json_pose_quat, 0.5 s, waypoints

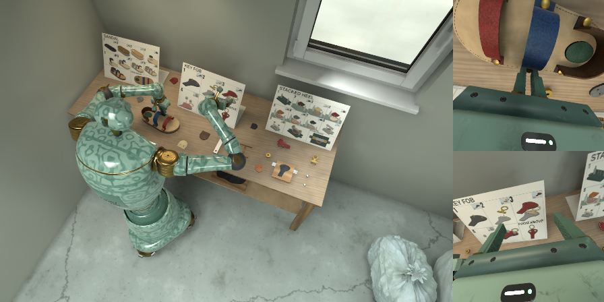R 565 -303 328, 82 0 -58, 1 -100 1, 99. L 526 99 48, -1 0 -100, 8 100 0, 11. Base. Camera -362 -730 1589, 44 19 -88, 39 -92 -1
{"right": {"position": [0.565, -0.303, 0.328], "rotation": [0.001, 0.888, 0.004, 0.460], "gripper": 0.099}, "left": {"position": [0.526, 0.099, 0.048], "rotation": [0.006, -0.040, -0.999, -0.001], "gripper": 0.011}, "base": [0.000, 0.000, 0.000]}

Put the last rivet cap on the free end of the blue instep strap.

{"right": {"position": [0.564, -0.303, 0.328]}, "left": {"position": [0.526, 0.099, 0.040], "gripper": 0.000}, "base": [0.000, 0.001, 0.000]}
